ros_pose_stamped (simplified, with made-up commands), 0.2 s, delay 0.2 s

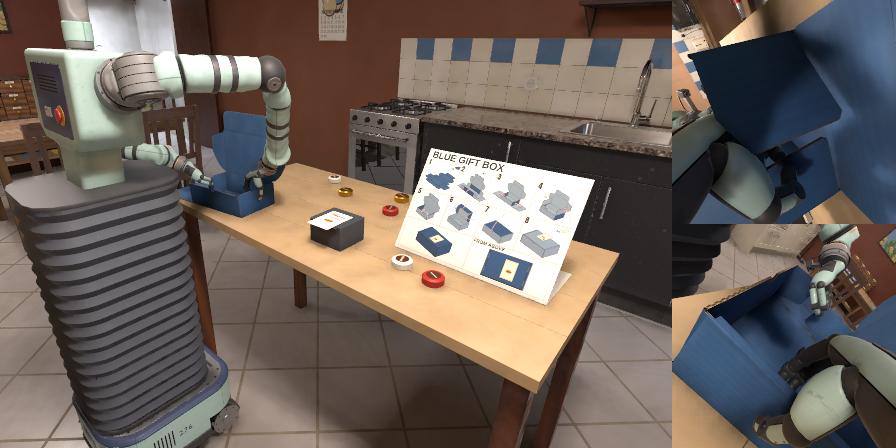R 416 -114 51, 0 6 -100, -13 99 6, 33, tips 13 17 104, 18 61 105, 3 63 105. L 409 131 48, 85 -11 -52, 17 98 7, 0, tips 17 -34 90, 16 -46 91, 5 -38 53. Base. Camera -392 -1217 545, 68 61 -41, 67 -74 1
right_pose: {position: {x: 0.4161, y: -0.1139, z: 0.0515}, orientation: {x: 0.066, y: -0.997, z: -0.028, w: 0.001}}
right_gripper: {position: 0.0325}
right_thumb: {thumb_x: 0.0131, thumb_y: 0.0170, thumb_z: 0.1042}
right_index: {index_x: 0.0176, index_y: 0.0613, index_z: 0.1048}
right_middle: {middle_x: 0.0031, middle_y: 0.0629, middle_z: 0.1049}
left_pose: {position: {x: 0.4092, y: 0.1307, z: 0.0477}, orientation: {x: 0.094, y: 0.866, z: -0.012, w: 0.491}}
left_gripper: {position: 0.0000}
left_thumb: {thumb_x: 0.0168, thumb_y: -0.0342, thumb_z: 0.0896}
left_index: {index_x: 0.0161, index_y: -0.0461, index_z: 0.0910}
left_middle: {middle_x: 0.0051, middle_y: -0.0378, middle_z: 0.0526}
base: {forward: 0.0000, left: 0.0000, turn_left: 0.000}

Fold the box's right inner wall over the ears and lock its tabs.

right_pose: {position: {x: 0.4171, y: -0.1187, z: 0.0462}, orientation: {x: 0.067, y: -0.998, z: 0.024, w: -0.002}}
right_gripper: {position: 0.0215}
right_thumb: {thumb_x: 0.0131, thumb_y: 0.0230, thumb_z: 0.1032}
right_index: {index_x: 0.0177, index_y: 0.0549, index_z: 0.1044}
right_middle: {middle_x: 0.0031, middle_y: 0.0578, middle_z: 0.1045}
left_pose: {position: {x: 0.4093, y: 0.1305, z: 0.0473}, orientation: {x: 0.095, y: 0.865, z: -0.012, w: 0.492}}
left_thumb: {thumb_x: 0.0169, thumb_y: -0.0480, thumb_z: 0.0788}
left_index: {index_x: 0.0177, index_y: -0.0359, index_z: 0.0847}
left_middle: {middle_x: 0.0051, middle_y: -0.0375, middle_z: 0.0531}
